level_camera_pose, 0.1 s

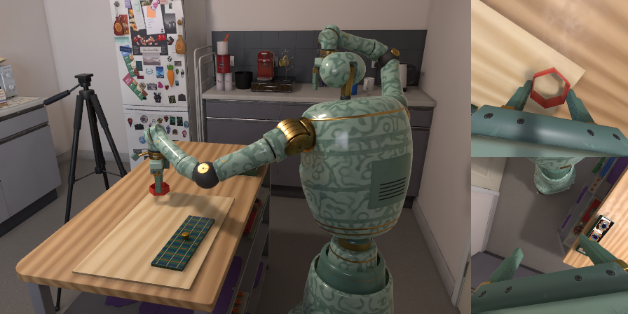R 393 302 1625, 0 100 -1, -89 0 -46, 110. L -312 633 1331, -2 100 0, -9 0 100, 66. Base. Camera 695, -1 36 93, 100 2 0
R598575656500600499411500454110 L422658583498600500491500600066 B500500500

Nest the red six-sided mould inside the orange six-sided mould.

L427654587498600500489499599062
